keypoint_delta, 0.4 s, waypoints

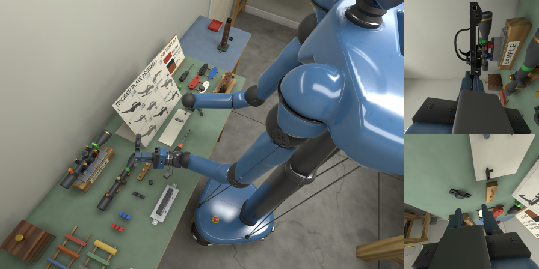R 99 1084 905, 26 79 56, -91 0 41, 45. L -174 981 495, -99 -15 -6, -13 95 -28, 7. Base. Camera 1150, 10 84 54, 99 -12 0

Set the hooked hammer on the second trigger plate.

R500499498500500501500500501 L500500498501492503499506499 B506422499
